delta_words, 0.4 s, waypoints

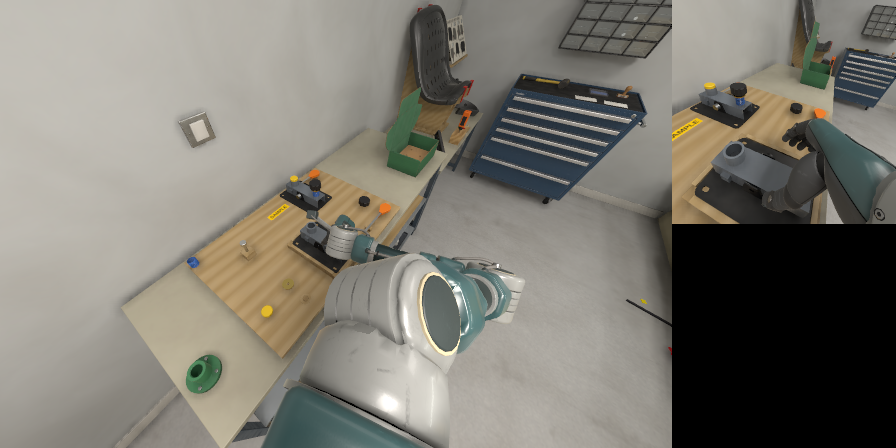R -16 605 489, -38 87 32, 53 -7 84, 80, tips 15 -1 124, 21 94 126, 4 94 125, -12 94 121, -28 95 107. Base. Head -68 49. Camera 751, 0 75 66, 100 0 0

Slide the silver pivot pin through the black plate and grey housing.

R down 1 away 1 close 9t500489499i494511498m501451458r502447459l507448481
